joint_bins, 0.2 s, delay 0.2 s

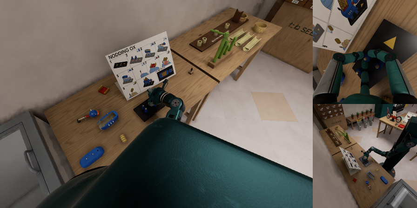R joints 85 17 85 70 -68 110, 297 -469 66, 56 -22 -80, -74 30 -60, 15, tips 0 -12 149, 15 9 152, -15 9 151. Torso joints 667. Base. Head -64 58. Camera 60 -62 747, 23 -47 -85, -90 -44 0

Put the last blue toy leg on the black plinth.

128 128 125 129 129 125 0 128 128 128 128 128 128 128 128 128 128 128 128 128 128 128
